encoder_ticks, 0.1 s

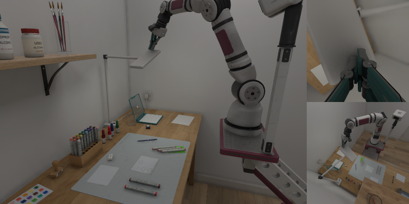R joints -14 22 -57 77 27 62 74, 769 -267 1356, 44 -22 -87, 77 -41 49, 0. Torso joints 477. Camera 361 958 1384, 30 -91 -29, -95 -31 0
1894,2301,1396,2924,2356,2754,2890,0,477

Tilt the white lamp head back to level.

1903,2304,1405,2964,2367,2719,2869,0,477
